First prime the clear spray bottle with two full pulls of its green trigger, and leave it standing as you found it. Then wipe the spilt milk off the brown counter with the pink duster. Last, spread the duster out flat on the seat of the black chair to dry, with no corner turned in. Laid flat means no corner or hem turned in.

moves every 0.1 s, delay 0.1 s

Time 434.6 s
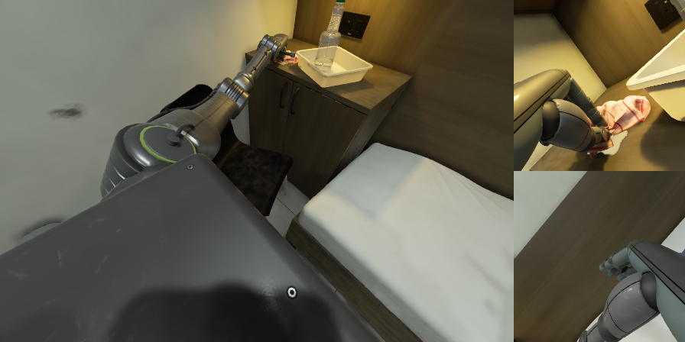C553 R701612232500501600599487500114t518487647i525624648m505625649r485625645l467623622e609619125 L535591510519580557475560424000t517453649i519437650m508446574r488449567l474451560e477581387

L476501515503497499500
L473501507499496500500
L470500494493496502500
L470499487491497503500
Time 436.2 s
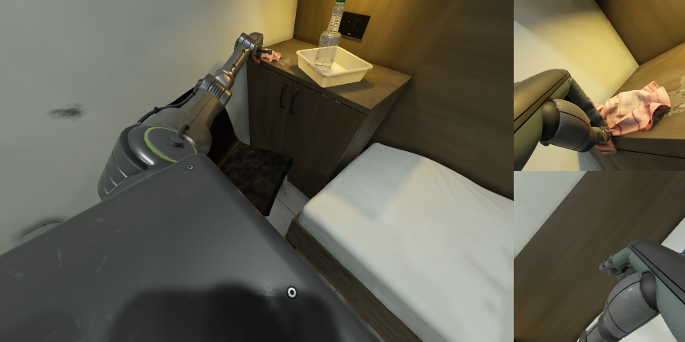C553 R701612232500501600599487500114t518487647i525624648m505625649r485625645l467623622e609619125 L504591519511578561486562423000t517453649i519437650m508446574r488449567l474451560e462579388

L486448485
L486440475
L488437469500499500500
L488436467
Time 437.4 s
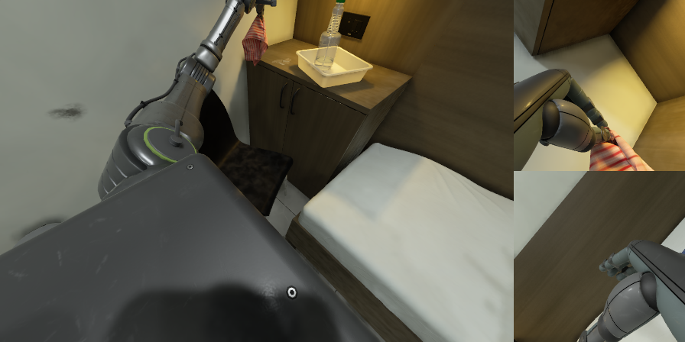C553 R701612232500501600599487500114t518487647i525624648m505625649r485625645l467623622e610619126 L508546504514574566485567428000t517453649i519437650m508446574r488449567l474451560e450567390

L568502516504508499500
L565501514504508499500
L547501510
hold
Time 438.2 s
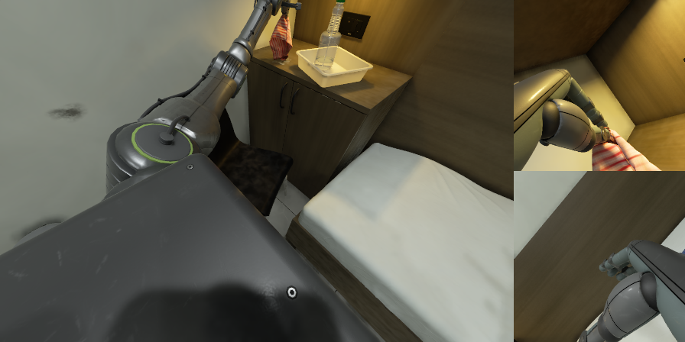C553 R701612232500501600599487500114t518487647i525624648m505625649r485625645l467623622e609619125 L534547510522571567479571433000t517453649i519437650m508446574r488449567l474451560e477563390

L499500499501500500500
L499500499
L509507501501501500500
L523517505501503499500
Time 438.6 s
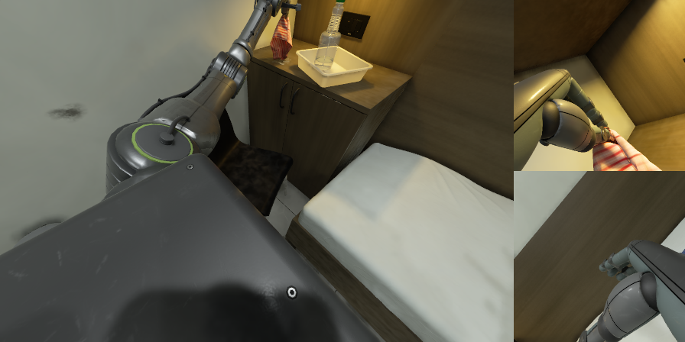C553 R701612232500501600599487500114t518487647i525624648m505625649r485625645l467623622e609619125 L534547511522570568479571433000t517453649i519437650m508446574r488449567l474451560e477564390

L526532505501503499500
L519545503
L510553500501501500500
L504557499
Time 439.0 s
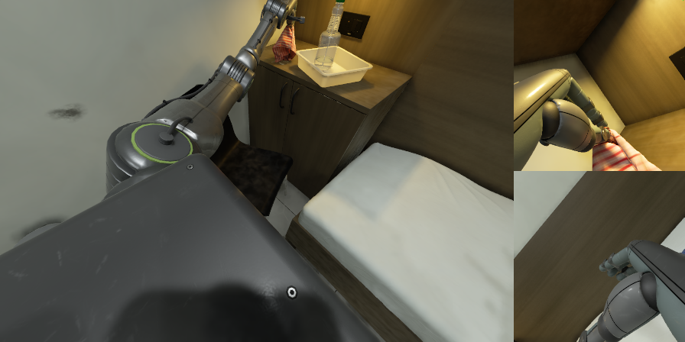C553 R701612232500501600599487500114t518487647i525624648m505625649r485625645l467623622e609619125 L542558512524570568477572434000t517453649i519437650m508446574r488449567l474451560e482566389

L503558498500501500500
L503557497499501500500
L500552492495501502500
L496544487490500504500
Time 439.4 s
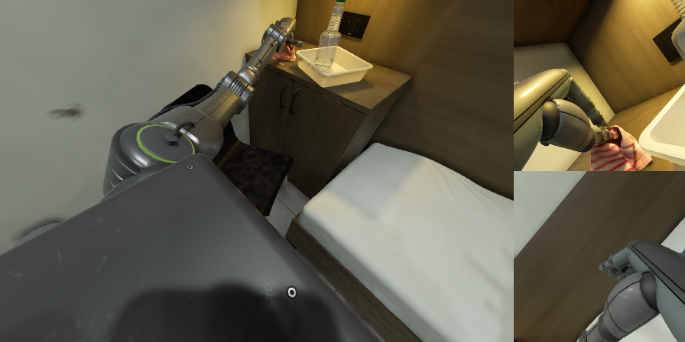C553 R701612232500501600599487500114t518487647i525624648m505625649r485625645l467623622e609619125 L543577512524570567476571434000t517453649i519437650m508446574r488449567l474451560e481576387

L489535488488499504500
L484528494489498503500
L481520507495498501500
L478511519502497499500
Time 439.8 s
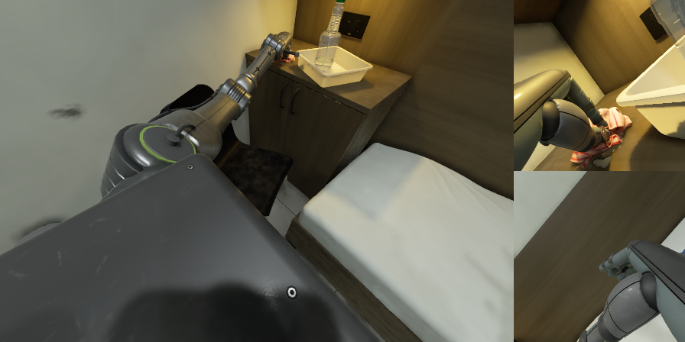C553 R701612232500501600599487500114t518487647i525624648m505625649r485625645l467623622e609619125 L540590509521578559475562426000t517453649i519437650m508446574r488449567l474451560e479581386

L476504515502497500500
L473500500496497502500
L471500492493497502500
L471500495494497502500
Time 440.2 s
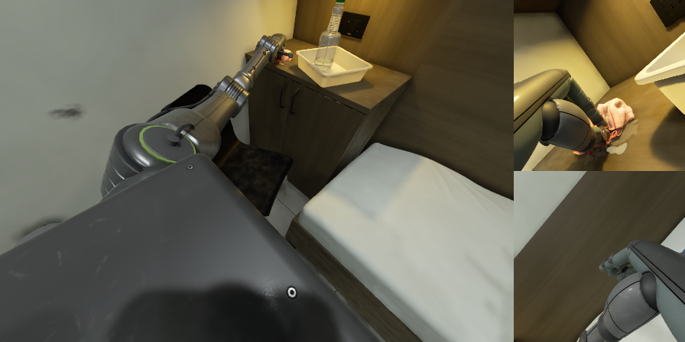C553 R701612232500501600599487500114t518487647i525624648m505625649r485625645l467623622e609619125 L532591512518579559477561425000t517453649i519436650m508446574r488449567l474451560e477580387

L473501508500497500500
L477501521507497498500
L477501517505496498500
L475500503498497500500
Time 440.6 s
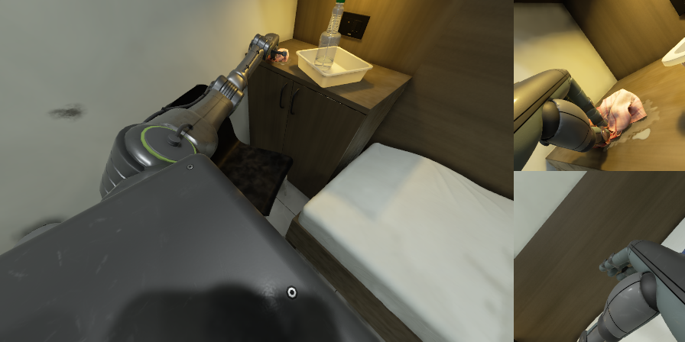C553 R701612232500501600599487500114t518487647i525624648m505625649r485625645l467623622e609619126 L524591515517578560479562424000t517453649i519436650m508446574r488449567l474451560e472579388

L473500489492497502500
L471499484490497503500
L474500495496497502500
L478501513505497500500
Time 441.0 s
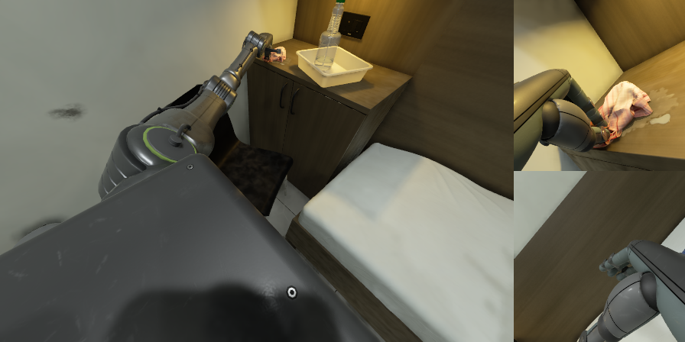C553 R701612232500501600599487500114t518487647i525624648m505625649r485625645l467623622e609619126 L515591513513582555481557420000t517453649i519437650m508446574r488449567l474451560e466580388

L480501520508497498500
L479501516506497498500
L476500501498497500500
L475499485490497502500
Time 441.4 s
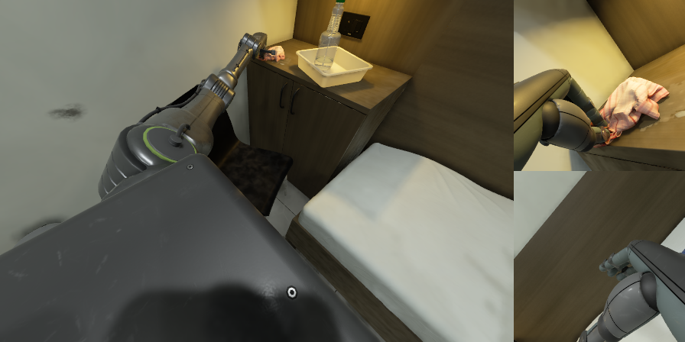C553 R701612232500501600599487500114t518487647i525624648m505625649r485625645l467623622e609619126 L509591518513579560485561422000t517453649i519436650m508446574r488449567l474451560e465579388

L476490475488498503500
L480476472490498502500
L483457474496499501500
L486443478502499500500
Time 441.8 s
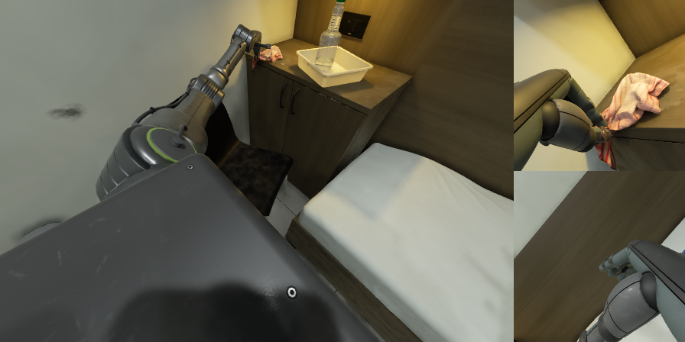C553 R701612232500501600599487500114t518487647i525624648m505625649r485625645l467623622e609619125 L501588511509585551486552416000t517453649i519437650m508446574r488449567l474451560e456579388

L488434481506499499500
L489431482508499498500
L489429482509499498500
L489430482509499498500
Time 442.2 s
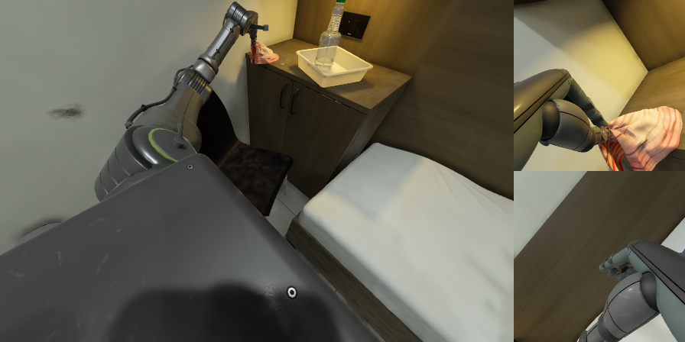C553 R701612232500501600599487500114t518487647i525624648m505625649r485625645l467623622e609619125 L497568505509582557487557419000t517453649i519437650m508446574r488449567l474451560e446574388

L490437484508500499500
L492448487507500499500
L495465491
L497480495
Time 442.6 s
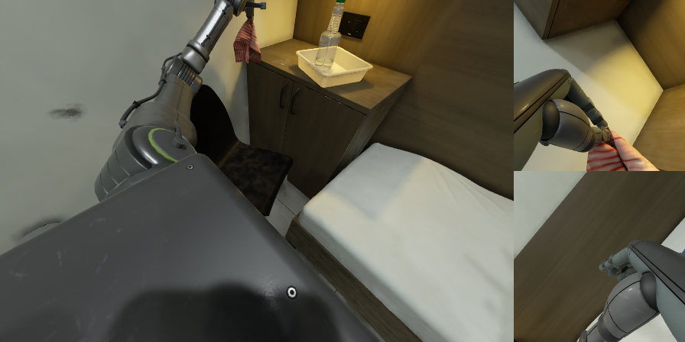C553 R701612232500501600599487500114t518487647i525624648m505625649r485625645l467623622e609619126 L494548501510576564489564424000t517453649i519437650m508446574r488449567l474451560e439567388

hold
hold
hold
hold
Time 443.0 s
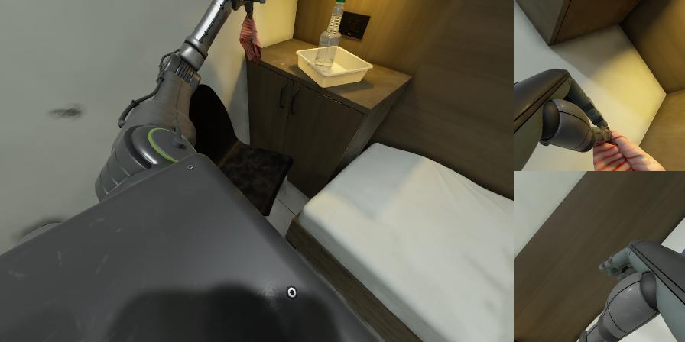C553 R701612232500501600599487500114t518487647i525624648m505625649r485625645l467623622e609619125 L494545500510576564489565425000t517453649i519437650m508446574r488449567l474451560e438565388

hold
L499499499
hold
hold
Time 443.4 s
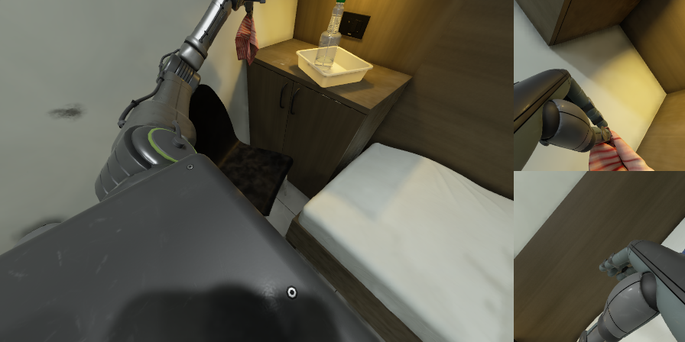C553 R701612232500501600599487500114t518487647i525624648m505625649r485625645l467623622e609619125 L494545500510576565489565425000t517453649i519437650m508446574r488449567l474451560e438565388

hold
hold
hold
hold
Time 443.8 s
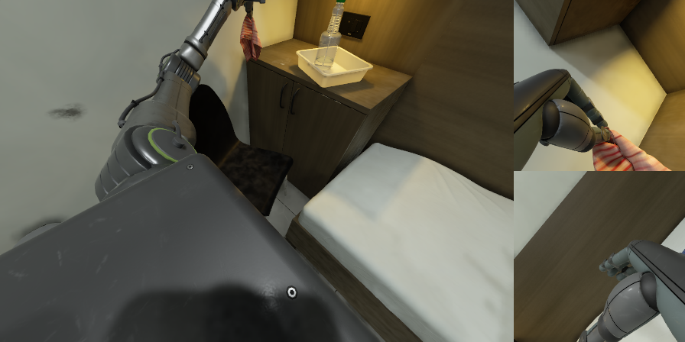C553 R701612232500501600599487500114t518487647i525624648m505625649r485625645l467623622e609619125 L494545500510576564489565425000t517453649i519437650m508446574r488449567l474451560e438565388

hold
hold
hold
hold
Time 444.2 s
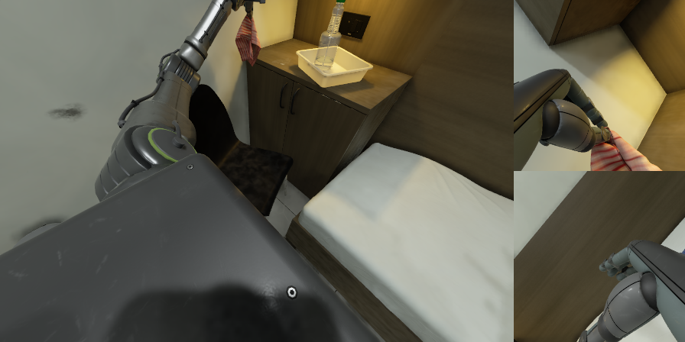C553 R701612232500501600599487500114t518487647i525624648m505625649r485625645l467623622e609619125 L494545500510576564489565425000t517453649i519437650m508446574r488449567l474451560e438565388

hold
hold
hold
hold
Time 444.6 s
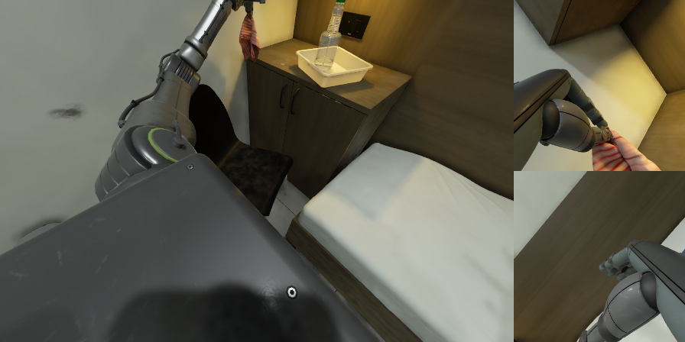C553 R701612232500501600599487500114t518487647i525624648m505625649r485625645l467623622e609619125 L494545500510576564489565425000t517453649i519437650m508446574r488449567l474451560e438565388

hold
hold
L514499503501501500500
L530499508502503499500
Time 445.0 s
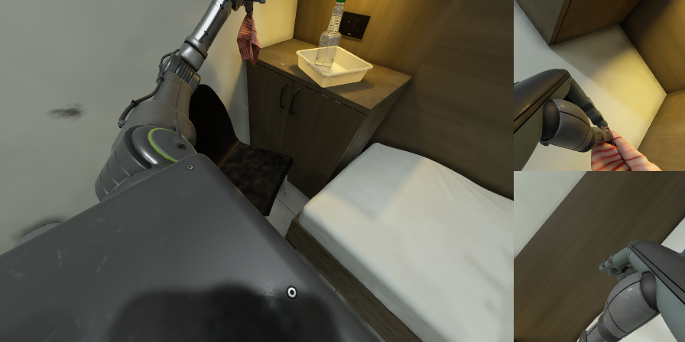C553 R701612232500501600599487500114t518487647i525624648m505625649r485625645l467623622e609619125 L494545500510576565489565425000t517453649i519437650m508446574r488449567l474451560e438565388

L549499513503505499500
L559499516504507499500
L565498517504507499500
L567498518504508499500
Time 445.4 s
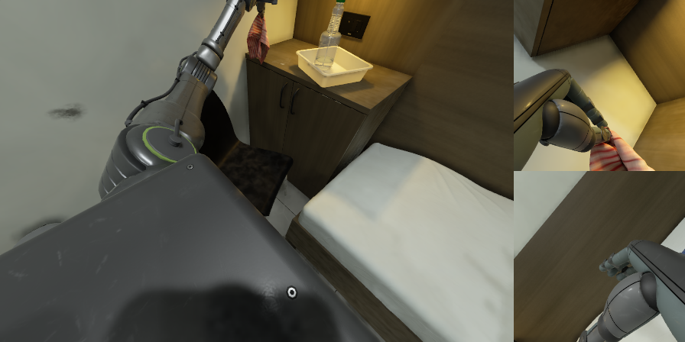C553 R701612232500501600599487500114t518487647i525624648m505625649r485625645l467623622e609619125 L509545505515574566485567428000t517453649i519437650m508446574r488449567l474451560e451566390

L568498518505508499500
L566500517505507499500
L557512514504506500500
L545525510503505500500
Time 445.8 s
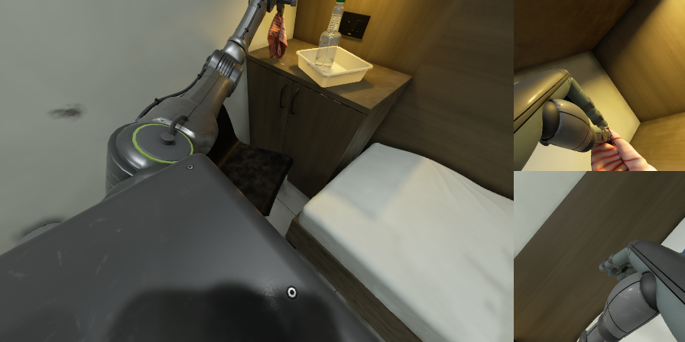C553 R701612232500501600599487500114t518487647i525624648m505625649r485625645l467623622e609619125 L531545511521571567480570432000t517453649i519437650m508446574r488449567l474451560e473563391

L528541506
L516551502502502499500
L509557500
L506558499
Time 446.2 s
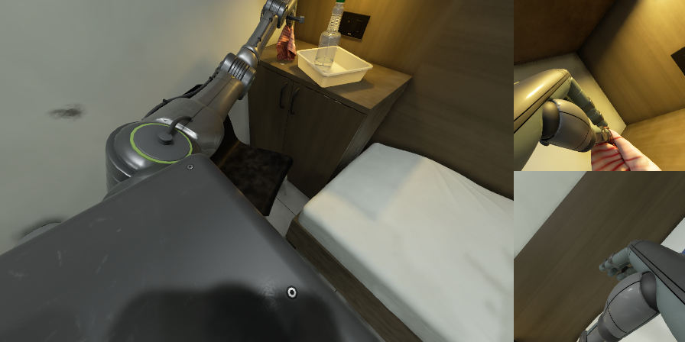C553 R701612232500501600599487500114t518487647i525624648m505625649r485625645l467623622e609619125 L541558514523570568477572434000t517453649i519436650m508446574r488449567l474451560e483564389

L505557497499501500500
L503554494497501501500
L501550490494501502500
L498545488492501503500
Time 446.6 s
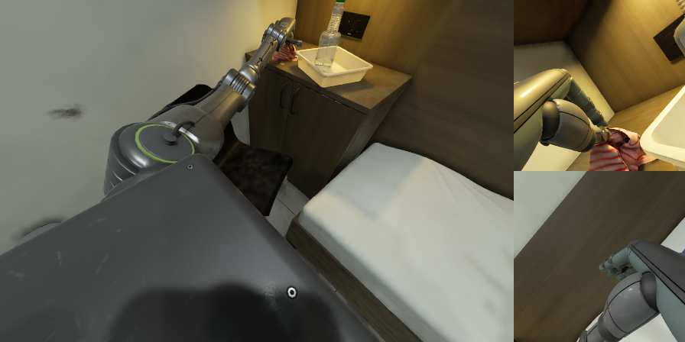C553 R701612232500501600599487500114t518487647i525624648m505625649r485625645l467623622e609619125 L543577513524571566476571433000t517453649i519436650m508446574r488449567l474451560e483574387

L490537490492499503500
L482530494492498503500
L479519493492498503500
L481508489490499503500
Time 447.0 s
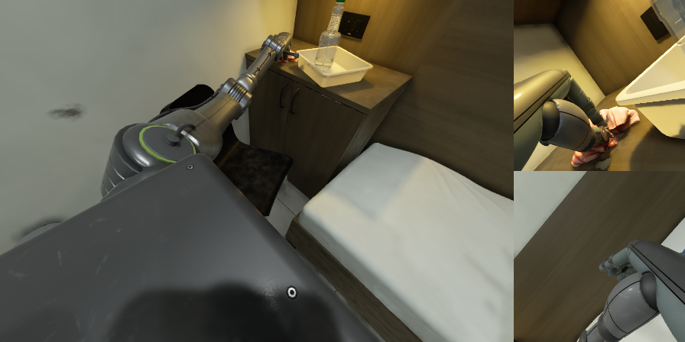C553 R701612232500501600599487500114t518487647i525624648m505625649r485625645l467623622e609619125 L540590510521577560475564427000t517453649i519437650m508446574r488449567l474451560e480581386

L492501478487500504500
L501499472485501505500
L495499481489500504500
L482500494494498502500
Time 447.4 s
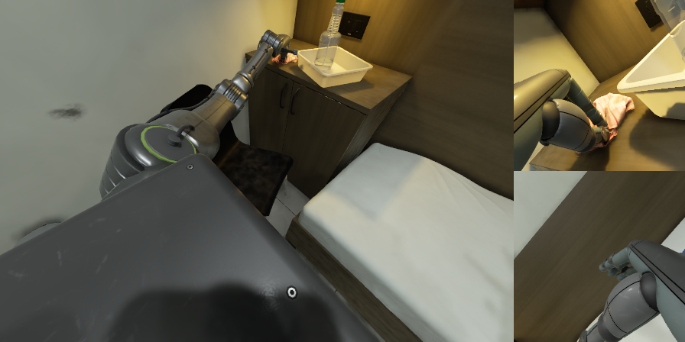C553 R701612232500501600599487500114t518487647i525624648m505625649r485625645l467623622e609619125 L537591503517585549472552419000t517453649i519437650m508446574r488449567l474451560e476582387

L474500500
R499498499 L477500496498498501500
L492500483495500501500
L504500473493502502500
